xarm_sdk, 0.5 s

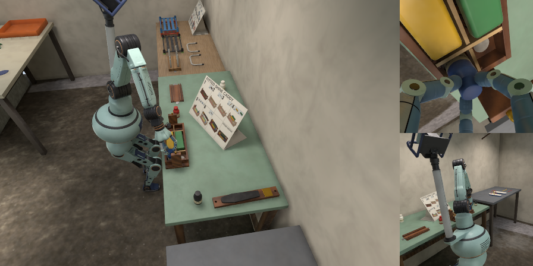R 240 -405 94, 24 -32 -91, 52 -75 40, 23, tips 0 -15 144, 19 10 145, -20 11 146. Base. Camera 295 -1270 1139, 9 68 -73, 99 -14 -1
arm.set_servo_cartesian([239.5, -404.9, 94.4, 156.1, -0.9, 35.0])
arm.set_gripper_position(138)
arm.move_thumb(0.0, -15.1, 143.6)
arm.move_index(18.8, 10.0, 145.2)
arm.move_middle(-19.5, 10.5, 145.5)
base.move(0.0, 0.0, 0.0)

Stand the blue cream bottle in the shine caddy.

arm.set_servo_cartesian([239.7, -405.0, 92.5, 156.2, -1.0, 35.0])
arm.set_gripper_position(160)
arm.move_thumb(0.0, -18.5, 144.0)
arm.move_index(21.0, 11.0, 145.4)
arm.move_middle(-21.9, 11.4, 145.6)
base.move(0.0, -0.1, 0.0)
